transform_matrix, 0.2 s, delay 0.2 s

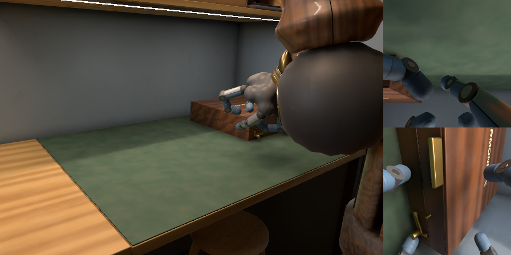R 583 -368 75, 80 19 -57, 54 -64 55, 139, tips 0 -79 179, 79 0 179, 0 79 179, -85 2 178. L 443 -46 94, 64 11 -76, -65 60 -46, 15, tips 0 0 179, 34 0 132, 0 -34 132, -34 0 132. Base. Camera -223 471 324, 85 -46 -28, -47 -88 3
right matrix: 0.262 0.541 0.799 0.583 0.749 -0.636 0.185 -0.368 0.608 0.550 -0.572 0.075; gripper: 0.139; thumb: 0.000 -0.079 0.179; index: 0.079 0.000 0.179; middle: 0.000 0.079 0.179; ring: -0.085 0.002 0.178
left matrix: -0.409 -0.654 0.636 0.443 -0.790 0.602 0.111 -0.046 -0.456 -0.458 -0.764 0.094; gripper: 0.015; thumb: 0.000 0.000 0.179; index: 0.034 0.000 0.132; middle: 0.000 -0.034 0.132; ring: -0.034 0.000 0.132
base: 0.000 0.000 0.000

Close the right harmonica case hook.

right matrix: 0.265 0.540 0.799 0.583 0.743 -0.642 0.188 -0.364 0.614 0.544 -0.572 0.082; middle: 0.000 0.080 0.179; ring: -0.067 -0.004 0.178
left matrix: -0.409 -0.654 0.636 0.443 -0.791 0.602 0.110 -0.046 -0.455 -0.458 -0.764 0.094; thumb: 0.000 0.001 0.178; index: 0.035 0.000 0.132; middle: 0.000 -0.035 0.132
